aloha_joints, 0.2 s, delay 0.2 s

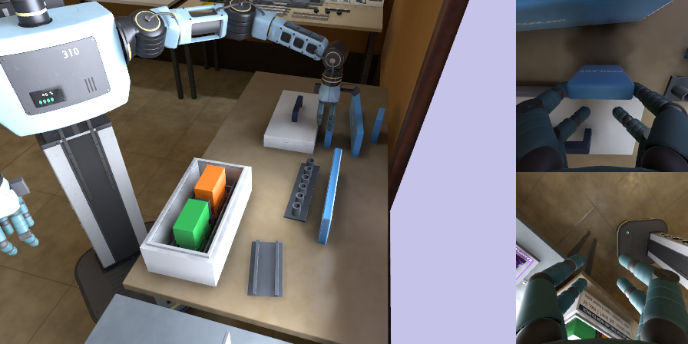R joints 84 64 -81 131 90 -95 -110, 362 -200 190, 0 0 -100, -100 6 0, 41, tips 19 -29 131, 19 29 131, -19 29 131, -19 -29 131. L joints 56 90 -74 60 -81 75 -83, 331 691 93, 0 0 -100, 63 -78 0, 71, tips 18 42 131, 19 -45 131, -19 -24 129, -19 22 129. Torso joints 709. Base. Camera 984 -86 735, -60 45 -66, 60 80 0
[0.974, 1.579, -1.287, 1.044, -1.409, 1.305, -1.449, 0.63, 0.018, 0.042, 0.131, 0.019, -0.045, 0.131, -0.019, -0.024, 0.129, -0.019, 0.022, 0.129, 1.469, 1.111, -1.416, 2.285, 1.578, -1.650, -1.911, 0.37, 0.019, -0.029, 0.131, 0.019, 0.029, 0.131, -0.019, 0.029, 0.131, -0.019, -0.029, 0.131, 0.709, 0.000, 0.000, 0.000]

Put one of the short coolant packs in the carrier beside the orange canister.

[1.018, 1.632, -1.226, 1.110, -1.444, 1.399, -1.457, 0.50, 0.018, 0.031, 0.130, 0.019, -0.027, 0.130, -0.019, -0.027, 0.130, -0.019, 0.025, 0.130, 1.469, 1.114, -1.416, 2.287, 1.578, -1.649, -1.913, 0.37, 0.019, -0.029, 0.131, 0.019, 0.029, 0.131, -0.019, 0.029, 0.131, -0.019, -0.029, 0.131, 0.709, 0.000, 0.000, 0.000]
